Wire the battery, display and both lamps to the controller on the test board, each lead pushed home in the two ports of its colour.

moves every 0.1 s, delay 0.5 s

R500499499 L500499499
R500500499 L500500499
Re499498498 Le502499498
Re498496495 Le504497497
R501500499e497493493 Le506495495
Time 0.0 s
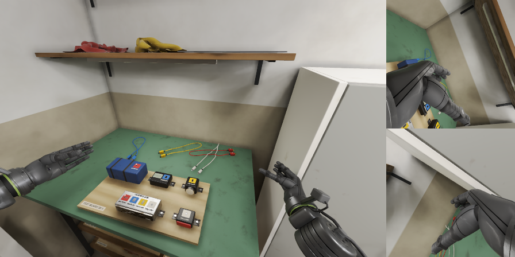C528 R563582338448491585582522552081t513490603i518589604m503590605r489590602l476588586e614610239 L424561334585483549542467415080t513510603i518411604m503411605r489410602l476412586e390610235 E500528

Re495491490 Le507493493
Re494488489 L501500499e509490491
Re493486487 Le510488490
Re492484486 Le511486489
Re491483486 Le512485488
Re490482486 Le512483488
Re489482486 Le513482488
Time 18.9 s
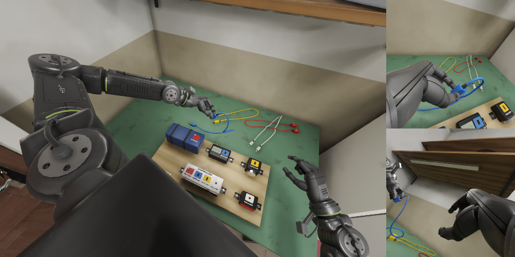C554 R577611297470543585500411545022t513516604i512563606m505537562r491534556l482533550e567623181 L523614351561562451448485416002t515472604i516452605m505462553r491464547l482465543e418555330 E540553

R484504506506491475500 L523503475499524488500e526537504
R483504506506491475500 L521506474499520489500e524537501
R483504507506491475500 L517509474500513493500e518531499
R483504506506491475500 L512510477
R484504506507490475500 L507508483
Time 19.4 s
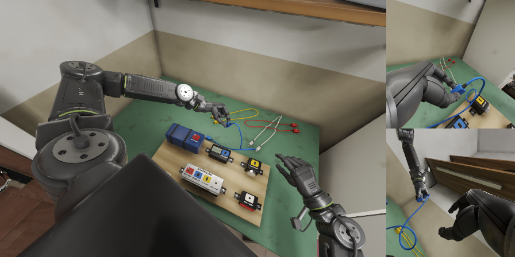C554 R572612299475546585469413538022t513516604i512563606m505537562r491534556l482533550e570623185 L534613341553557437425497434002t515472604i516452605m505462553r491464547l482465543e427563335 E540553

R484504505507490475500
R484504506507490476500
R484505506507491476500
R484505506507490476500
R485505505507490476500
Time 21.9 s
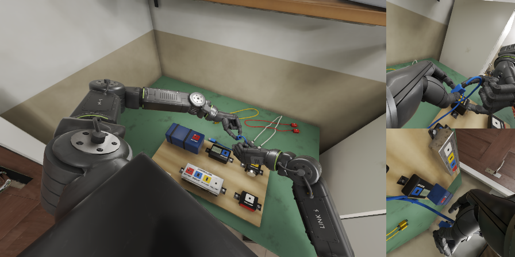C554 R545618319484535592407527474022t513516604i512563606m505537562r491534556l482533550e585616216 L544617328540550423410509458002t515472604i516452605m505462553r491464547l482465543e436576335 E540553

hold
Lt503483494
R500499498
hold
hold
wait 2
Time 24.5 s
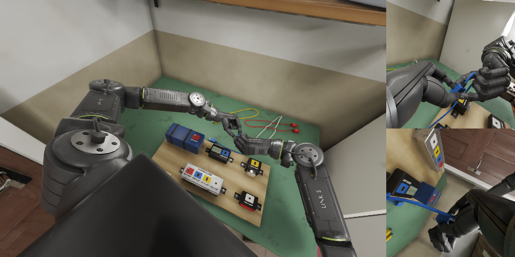C554 R544614323466537586408506461008t513524605i513552606m505537562r491534556l482533550e584614225 L544617328540550423410509458002t516472604i516453605m505462553r491464547l482465543e436576335 E540553

Rt500508499i501490497 Lt503484495i501520491
Rt501516496i502483494m500500498r500500498l500500498
Rt502524492i504476489m500500497l501500498
Rt502525491i505474487r500500497
Rm500500497l501500498
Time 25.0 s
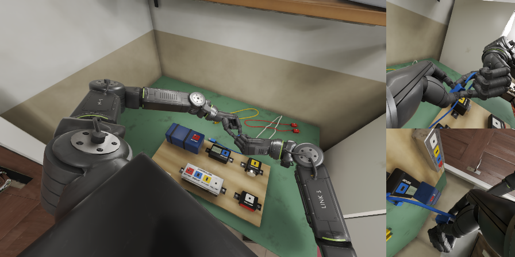C554 R544614323466537587408505462007t513522605i514547607m505537562r491534556l482533550e584614225 L544617328540550423410509458002t515472604i516452605m505462553r491464547l482465543e436576335 E540553

Rr500500498
Rm500500497r500500498l500500498 Lt504487495i501518492
Ri505475487r500500498l500500498 Lt502494498i500508497
Lt500501500i499500500
Rm500500498r500500498l500500498 Li499499500
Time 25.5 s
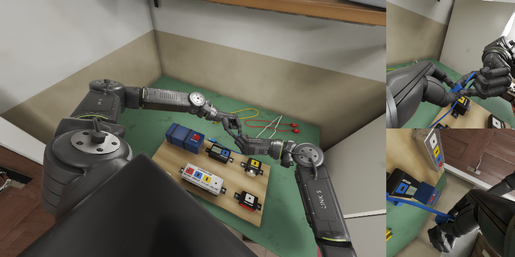C554 R544614323466537587408505462003t513525605i514545606m505537560r492534554l482533549e584614225 L544617328540550424410509458001t514471604i515452606m505462553r491464547l482465543e436576335 E540553

Lt500502500i500498500
Lt500503500i500498500
Rm500501498r500501498l500501499 Lt500505500i500495500
Lt500510500i499489499m500501504r500500503l500501501
Lt499510500i498488499m500502506r500502505l501502503
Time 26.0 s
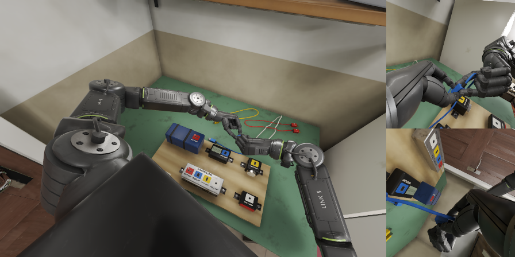C554 R544614323466537587408505462003t513525605i514545606m505537556r492533551l482533546e584614225 L544617328540550424410509458002t514472604i515451606m505462553r491464547l482465543e436576335 E540553

Lt499504501i498488500m500501506r501503504l501502505
Rt503525491r500501499l500501499 Lt499499500i498494500m500500505r500501504l500501503
Li499501500m500499504r500501504l500500503
Lt500498500i500504501r500500503
L500499499
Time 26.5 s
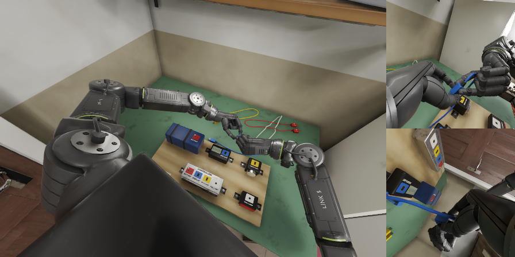C554 R544614324466537587408505462004t512524605i514544606m505537553r492534549l482534544e584614225 L543617328540550423410509458009t514477604i515448605m505463553r491464548l481465543e436576335 E540553

Rr500501499 L499498501i500503500m500500501l500500501
L497496504
L495493509
L491489518502501500500
L488485529504501500500
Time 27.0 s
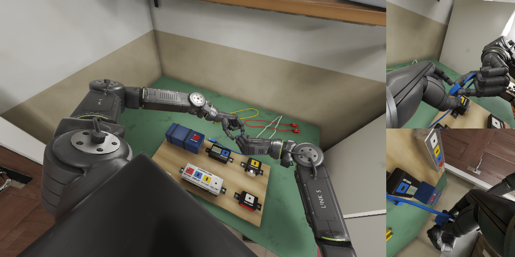C554 R544614324466537587408506462004t512524605i514544606m505538553r492535548l482535543e584614225 L544617328540550423410509458017t513480604i512438605m505464561r491466555l482467548e436576335 E540553

R501502494497506501500 L489487543505501500500
R502505489494513501500 L493491556
R497506489492519502500e493510479 L499497564
R490506492491522502500e488512483 L502502566499499500500e536515507
R483505498490523503500 L504505562497499500500e543519506
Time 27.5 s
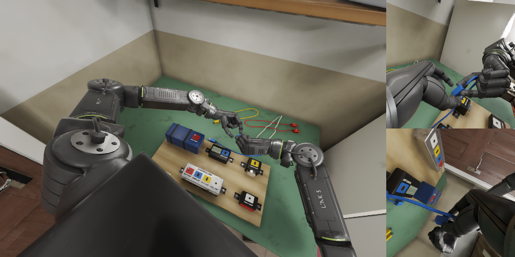C554 R544614324466537587408506462004t512524605i514544606m505538553r492536547l482535543e584614225 L542615331540550423410509458015t513480605i513441605m505464562r492466555l482467549e435576335 E540553

R479504502490523503500 L504507556496499500500
R479505504490523503500 L503506546496499500500
R481508504490524503500e476511503 L503505536
R486512503490524503500e480509502 L503503523
R489516502490524502500e484507502 L502501512
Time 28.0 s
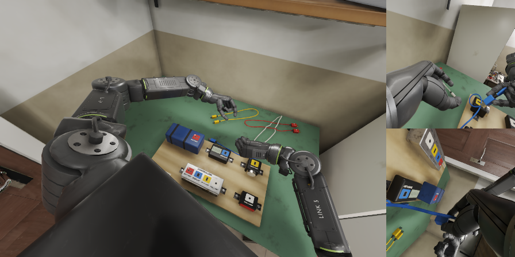C554 R544616322477542588403503474004t512524605i514544606m505538553r492536547l482535543e583616220 L540613349539553425409510460015t513480605i513441605m505464562r492466555l482467549e440576337 E540553

R493518501490524502500e485505502
R495519501490524502500e484505503
R496520501490523503500e484505503
R497521500491521502500e480506502
R498523500493516502500e482506499
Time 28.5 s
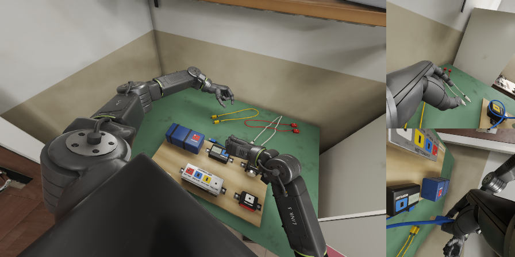C554 R537620323505555583400497508004t511524605i514544606m505538553r492536547l482535543e574621219 L541615370540549423409509458015t513480605i513441605m505464562r492466555l482467549e456581339 E540553

R498525499e487505496
R499521498
hold
hold
hold
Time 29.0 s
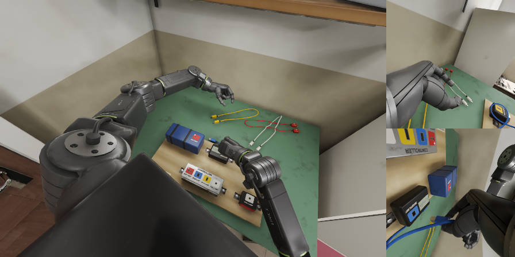C554 R536628324527567570408497539004t511524605i514544606m505538553r492536547l482535543e568623220 L541615371540550423410509458015t513480605i513441605m505464562r492466555l482467549e458580339 E540553

hold
hold
R500499499
hold
hold
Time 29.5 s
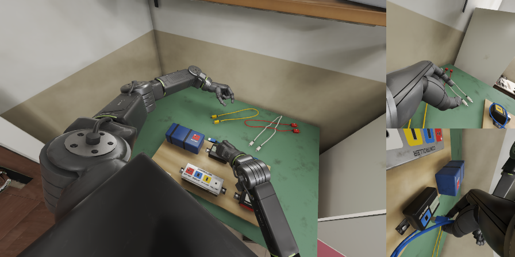C554 R536636323532569565411498546004t511524605i514544606m505538553r492536547l482535543e565624218 L541615371540550423410509458015t513480605i513441605m505464562r492466555l482467549e458580339 E540553

L500499497
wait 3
R502501498500503506500
R504502498500506512500
R504504498500506512500
R503506498
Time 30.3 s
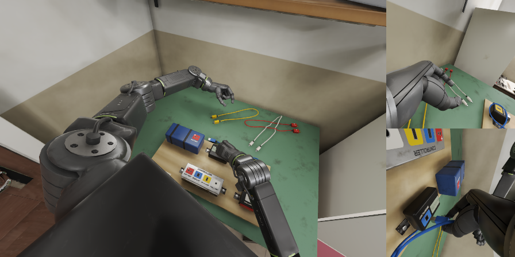C554 R536636323532569565411498546004t511524605i514544606m505538553r492536547l482535543e565624218 L541615371540550423410509458015t513480605i513441605m505464562r492466555l482467549e458581339 E540553

R501507499501502504500
R500508499
hold
hold
hold
hold
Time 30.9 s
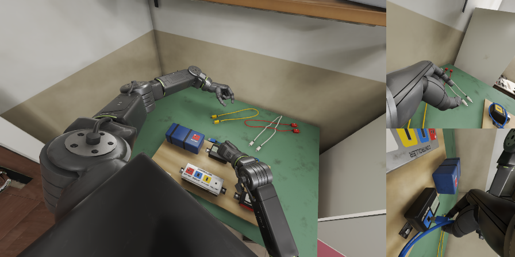C554 R537637323528573563414489551004t511524605i514544606m505538553r492536547l482535543e563625216 L541615371540550423410509458015t513480605i513441605m505464562r492466555l482467549e457581339 E540553

R501502498502500503500t505528488i506473485
R502504498503500506500t505529488i506472484
R503506497504500508500
R503507497504500508500
R503509497504500507500 L501499499
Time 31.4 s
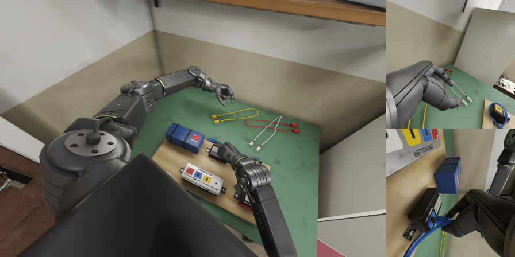C554 R537639323527572563415488551004t511524605i514544606m505538553r492536547l482535543e563625215 L541615371540550423410509458015t513480605i513441605m505464562r492466555l482467549e457581339 E540553

R503510498504500506500
R503511498
R503512499502500503500
R503513499
R502513499
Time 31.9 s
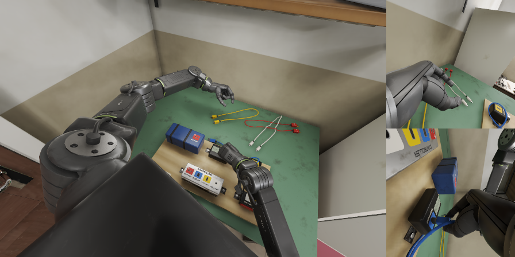C554 R537639323523572566416480550003t508526604i514544606m505538553r492536547l482535543e564626213 L541615371540550423410509458015t513480605i513441605m505464562r492466555l482467549e458581340 E540553

R502509499
R502509499
R502509500
hold
hold
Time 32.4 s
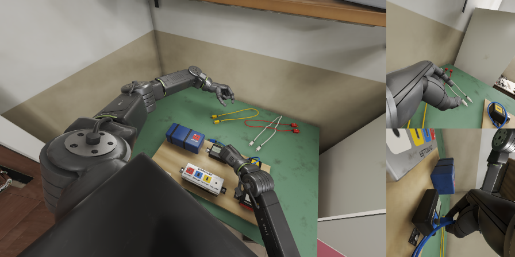C554 R538642323518570569417473549000t503528603i514544606m505538553r492536547l482535543e565626211 L542615372540550423410509458015t513480605i513441605m505464562r492466555l482467549e458581340 E540553

hold
R501508501
R501508502
R500508501e503498502
R500508499
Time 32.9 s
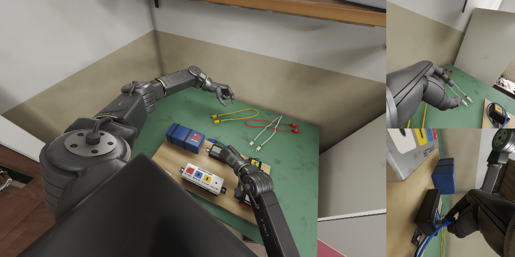C554 R538642324518569570417472549000t501529602i514544606m505538553r492536547l482535543e565626211 L542615372540550423410509458015t513480605i513441605m505464562r492466555l482467549e459581340 E540553

R502508496499500500500
R504508495
R506508496
R507507498
R506506500t518521493
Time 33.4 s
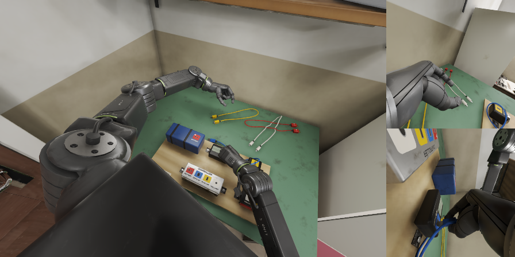C554 R537643324518570570417472549000t499530601i514543605m505538553r492536547l482535543e565626212 L542615372540550423410509458015t513480605i513441605m505464562r492466555l482467549e459581340 E540553

R505504502i504483489
R502503503t519522493i503486490
R501503504
R498502503t518518494i502493494
R497500501t516507500i500501501
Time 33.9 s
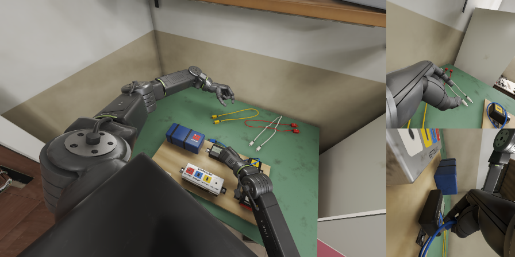C554 R538644323518570569417473549000t495533600i516533602m505538553r492537547l482535543e566626210 L542615372540550423410509458015t513480605i513441605m505464562r492466555l482467549e459581340 E540553

R497500497t513496504i498508506m500499499
R499500496t512495505
R500500496
Rt512496504m500499499
hold
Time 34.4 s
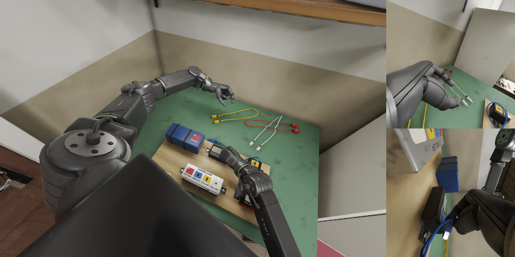C554 R538645324518570569417473549000t500545596i519520593m505539554r492536547l482535543e566625211 L542615371540550423410509458015t513480605i513441605m505464562r492466555l482467549e458581339 E540553

Rt512498503i499504503
Rt512499502i500503502
hold
Ri500502501
Rt512501501
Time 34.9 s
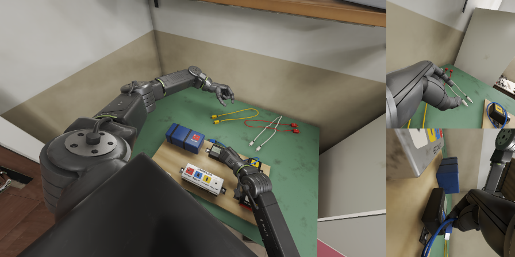C554 R538646323518570569417473549000t501546597i518522595m505539555r492536547l482535543e565626211 L541615371540550423410509458015t513480605i513441605m505464562r492466555l482467549e458581339 E540553

hold
hold
R502500500t512503500i499503503
R502500501t512501501i499505504
R501500501
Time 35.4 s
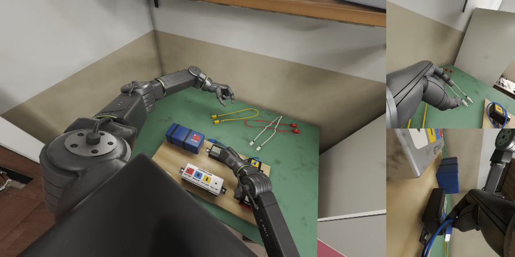C554 R538646323518570569417473549000t501545598i518521594m505539555r492536547l482535543e565626210 L541615371540550423410509458015t513480605i513441605m505464562r492466555l482467549e458581339 E540553

R498501501i499502502
R497501499t512501501i500502502
R496501497t512503500i500501501
R497501495t512504499i501498498
R499502494t512506498i501495496m500499499
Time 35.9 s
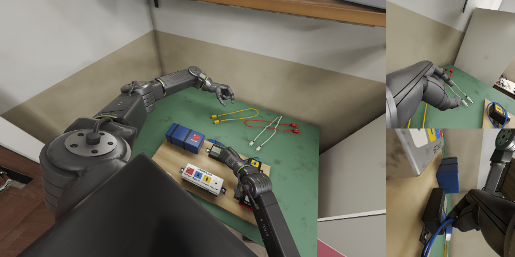C554 R538646323518570569417473549000t502546597i518522595m505539555r492536547l482535543e566625211 L542615371540550423410509458015t513480605i513441605m505464562r492466555l482467549e458581339 E540553

R502502495t512508497i501495496
R504502496t511507497
R505503499i501496497
R505503501
R504503503
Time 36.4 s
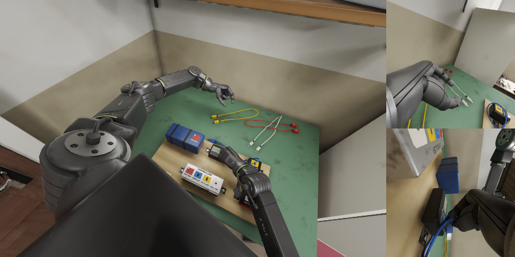C554 R537646323518570569417473549000t502547597i518522595m505540555r492536547l482535543e565626211 L541615371540550423410509458015t513480605i513441605m505464562r492466555l482467549e458581339 E540553

R502503503t507505498
R500504502
R499504500
R499504499
hold
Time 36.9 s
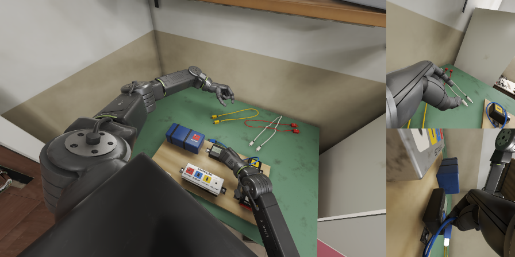C554 R538646323518570569417473549000t507548596i518521595m505540555r492536547l482535543e566626210 L542615371540550423410509458015t513480605i513441605m505464562r492466555l482467549e458581340 E540553

Ri501497498
hold
hold
R497504498
R496504498
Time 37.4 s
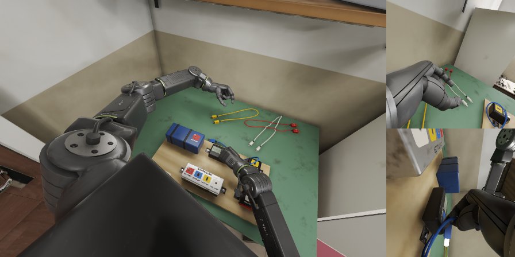C554 R538646324518570569417473549000t507548597i518520594m505540555r492536547l482535543e565626211 L542615372540550423410509458015t513480605i513441605m505464562r492466555l482467549e458581340 E540553

R497505497
R499505496
R501505496
R502505497
R502506499
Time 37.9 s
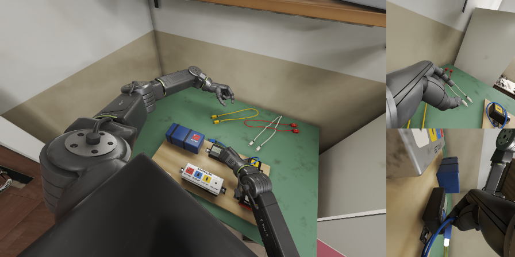C554 R538646323519570569417473549000t507548597i518521594m505540555r492536547l482535543e565626211 L542615372540550423410509458015t513480605i513441605m505464562r492466555l482467549e458581340 E540553

R502506501
R501506503e505499505
R500506504
R499507503i501496497
R498507501
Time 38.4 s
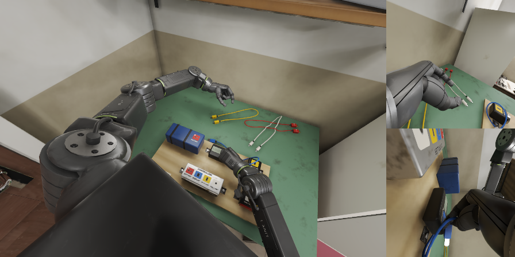C554 R538646323518570569417473549000t507548597i518522595m505540555r492536547l482535543e565626210 L541615371540550423410509458015t513480605i513441605m505464562r492466555l482467549e458581340 E540553

R497507499
R498507497
R499507497
R501507498
hold
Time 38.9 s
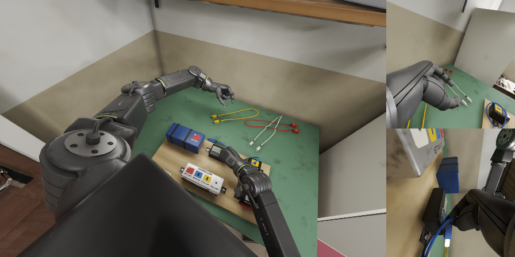C554 R538646324519570569417473550000t507548597i518520593m505540555r492536547l482535543e566625212 L542615372540550423410509458015t513480605i513441605m505464562r492466555l482467549e458581340 E540553

hold
hold
hold
R500504499
R500499499
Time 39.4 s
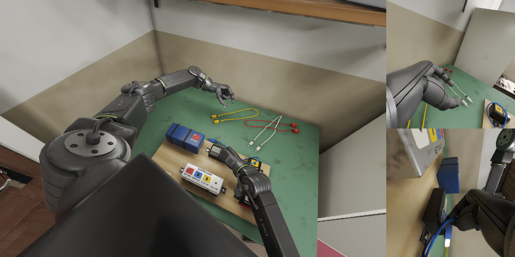C554 R538646324519570569417473549000t507548597i518520594m505540555r492536547l482535543e566626211 L542615372540550423410509458015t513480605i513441605m505464562r492466555l482467549e458581340 E540553

R500490500
R501481503499500501500
R505477518495500502500t507503499i500499499
R510480535489500504500t506496503i499505503e510485549
R515488553484500505500t505493504i498507505m500499499e522470571
R517496564480500506500t505496503i499506505e529456584
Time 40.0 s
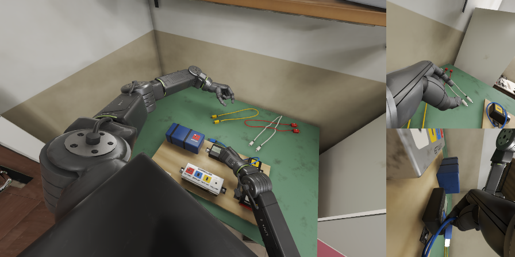C554 R538645323518570569417473549000t507548597i518521594m505540555r492536547l482535543e566625211 L542615372540550423410509458015t513480605i513441605m505464562r492466555l482467549e458581340 E540553

R519506567479500506500t504499501m500499499e522448586
R518516562479500505500t504504499i501499500e512443582
R514526545485500504500t504507497i501495497m500499499e503452562
R509535526t505508496i502493495m500499499e498466541
R506537511t506510494i502489492m500499499e496480523
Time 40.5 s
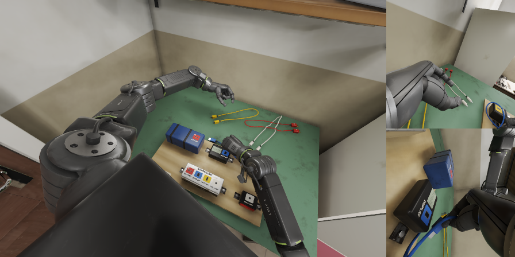C554 R540640334515578560418476552000t509543600i517524597m505539555r492536547l482535543e568622223 L542615371540550423410509458015t513480605i513441605m505464562r492466555l482467549e458581340 E540553

R504533503t507512494i502489492e495489513
R503523500i502493494
Rt507506498i501497498
R502510498500501500500t507507497i501496497
Ri500498499
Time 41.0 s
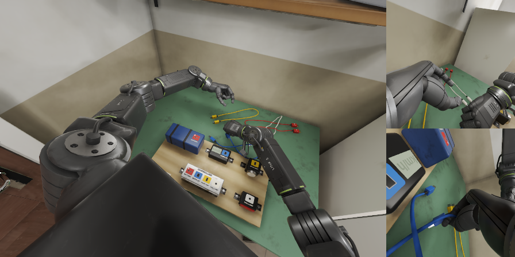C554 R545649353510590541419483556000t508543600i517525597m505539553r492536547l482535543e573604250 L541615371540550423410509458015t513480605i513441605m505464562r492466555l482467549e457580339 E540553

hold
Ri501497498
Rt504500500i500501501
Rt504494503i499506504
Rt503495503
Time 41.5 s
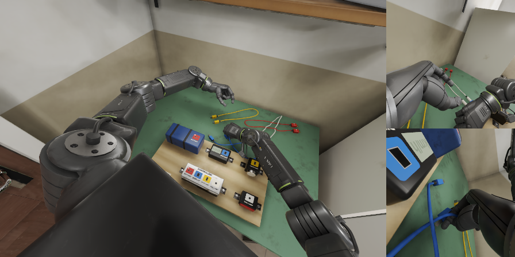C554 R546655355510590541419483557000t509547598i518519593m505539554r492536547l482535543e572601254 L542615371540550423410509458015t513480605i513441605m505464562r492466555l482467549e458581340 E540553

hold
hold
hold
hold
hold
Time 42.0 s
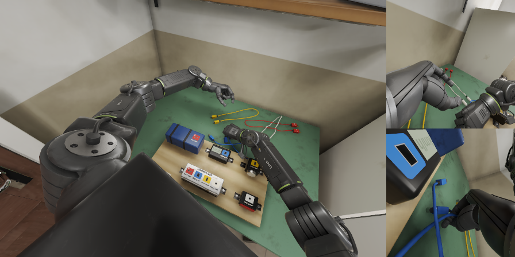C554 R546656354510591541420483557000t510544599i518523596m505538554r492536547l482535543e572602253 L541615371540550423410509458015t513480605i513441605m505464562r492466555l482467549e457580339 E540553

Rt505502499i500502501
Rt506504499i500501501
Rt506506498i500499500
Rt506508496i501498498
Rt505502500i500499500
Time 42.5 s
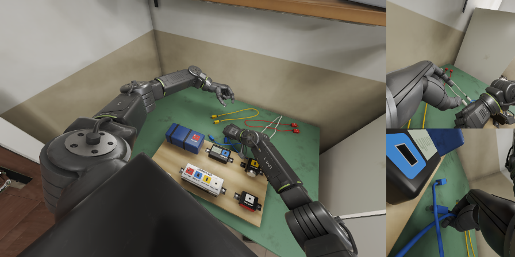C554 R546657354510590541420483557000t509542600i518524596m505538554r492536547l482535543e572602253 L541615371540550423410509458015t513480605i513441605m505464562r492466555l482467549e457580339 E540553

Rt505498502i499503502
hold
Rt505500500i500500499
hold
Rt505500500i500502501
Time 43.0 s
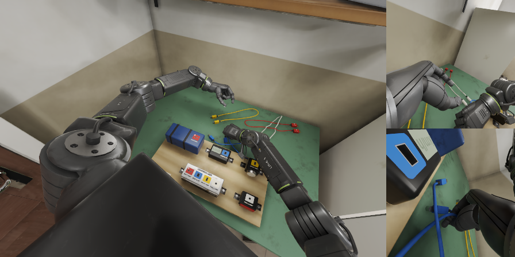C554 R546657354510590541420483557000t509545599i518523596m505538553r492536547l482535543e572602253 L541615371540550423410509458015t513480605i513441605m505464562r492466555l482467549e457580339 E540553

Rt506502499i500502502
Rt506505498i500499500
Rt507508497i501496498
Rt506509496i501494496
Rt506511495i502492494
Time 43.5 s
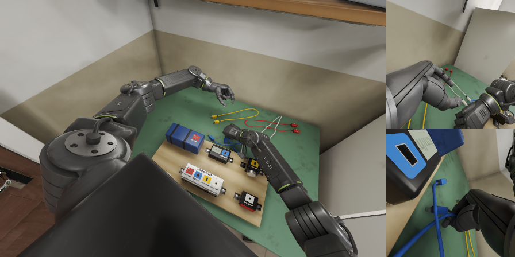C554 R546657354510590541420483557000t508542600i517524596m505538553r492536547l482535543e572602253 L541615371540550423410509458015t513480605i513441605m505464562r492466555l482467549e457580339 E540553

Rt506511494i502490492
hold
Rt506508496i501495496
Rt505500501i499502502m500499499
Rt505495503i499507505
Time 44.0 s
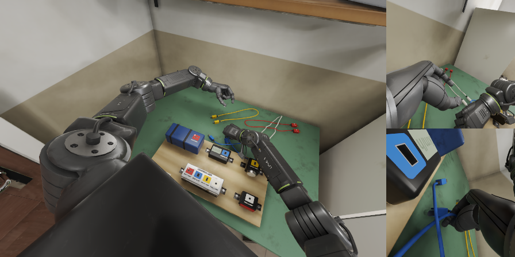C554 R546657354510590541420483557000t508545599i517526598m505538553r492536547l482535543e572602253 L541615371540550423410509458015t513480605i513441605m505464562r492466555l482467549e457580339 E540553

Ri499505503
Rt504499501i500501500
Rt504503499i500499499
Rt505506497i501498499
Rt506509496i501497498
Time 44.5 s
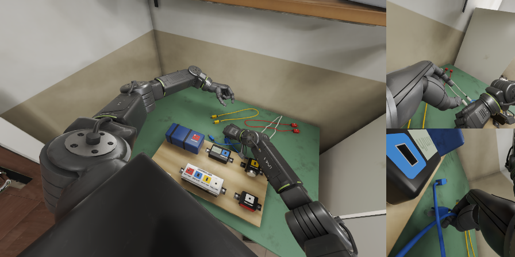C554 R546657354510590541420483557000t509545599i517524597m505539554r492536547l482535543e572602253 L541615371540550423410509458015t513480605i513441605m505464562r492466555l482467549e457580339 E540553

Rt506510495i501495496
Rt507511494i502493494
Rt506509496i501496497
Rt505501501i499503503
Rt504495503i499507505
